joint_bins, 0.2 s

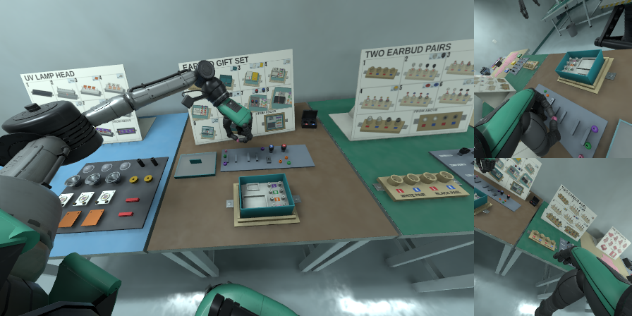R joints 92 135 -57 132 119 -68 -10, 302 -422 235, 0 0 -100, 98 21 0, 96, tips 15 -12 123, 21 106 124, 4 106 125, -13 107 122, -28 104 102. L joints 94 53 -82 83 120 -77 -70, 541 195 81, 0 -1 -100, 11 99 -1, 0, tips 17 -35 106, 19 -55 108, 7 -43 70, -10 -40 63, -21 -40 57. Torso joints 180. Base. Camera 170 32 425, 62 30 -72, 36 -93 -8

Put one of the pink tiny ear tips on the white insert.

128 128 128 128 128 128 128 255 128 128 128 128 128 128 128 128 128 128 128 128 128 128 128 125 134 130 162 123 143 152 0 128 128 128 128 128 128 128 128 128 128 128 128 128 128 128 128 128 128 128
